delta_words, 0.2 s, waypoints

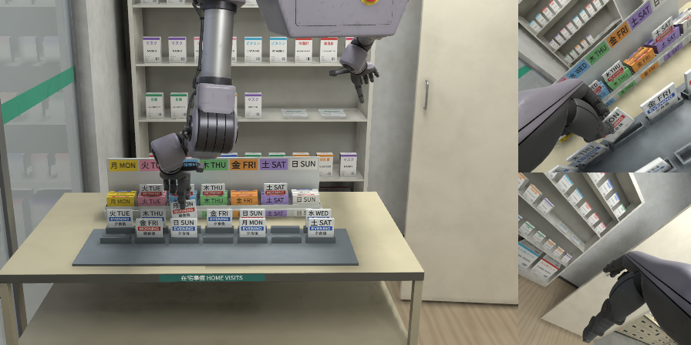R 370 393 2248, 31 89 35, 17 -41 90, 96, tips 15 -12 123, 26 105 124, 5 106 125, -16 106 122, -40 102 103. L -209 605 1659, 0 99 11, -4 11 -99, 3, tips 15 -36 125, 21 -55 125, 5 -52 126, -11 -40 66, -27 -38 60. Base. Camera 700, 0 30 95, 100 0 0

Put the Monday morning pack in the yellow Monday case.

R left 1 up 1 L left 80 up 30 away 50 tipaway 0 close 3t501484495i499509497m500504496r500499495l500500497 B500500500
